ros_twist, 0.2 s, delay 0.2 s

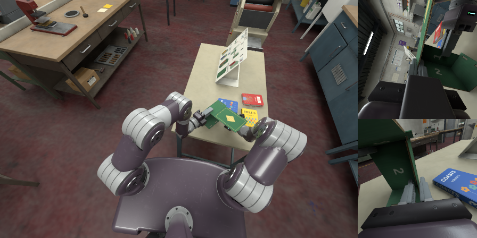R 523 -221 863, 70 70 -18, 71 -71 1, 16. L 484 -135 958, 71 -71 1, -8 -9 -99, 6. Base. Camera 9 6 1627, 51 5 -86, 10 -99 0

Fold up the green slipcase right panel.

right_twist: {linear: {x: -0.020, y: -0.016, z: 0.004}, angular: {x: 0.02, y: 0.05, z: 0.02}}
right_gripper: {position: 0.022}
left_twist: {linear: {x: 0.000, y: 0.000, z: 0.000}, angular: {x: 0.00, y: 0.00, z: 0.00}}
left_gripper: {position: 0.000}
cmd_vel: {linear: {x: 0.000, y: 0.000}, angular: {z: 0.00}}
